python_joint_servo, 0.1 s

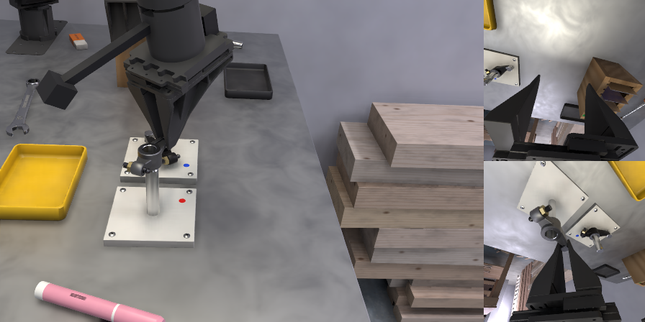R joints 13 3 108 57 81 -35, 352 -228 89, 17 20 -96, -76 65 0, 11. L joints 49 22 79 77 91 51, 268 15 115, 4 -2 -100, -4 100 -2, 75. Camera 391 -710 376, 8 83 -54, 100 -5 7
right.servo_j([0.235, 0.046, 1.889, 0.989, 1.412, -0.612])
right.gripper.move(0.011)
left.servo_j([0.851, 0.382, 1.387, 1.336, 1.586, 0.893])
left.gripper.move(0.075)

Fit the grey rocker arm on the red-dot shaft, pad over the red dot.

right.servo_j([0.235, 0.045, 1.902, 0.974, 1.412, -0.612])
right.gripper.move(0.001)
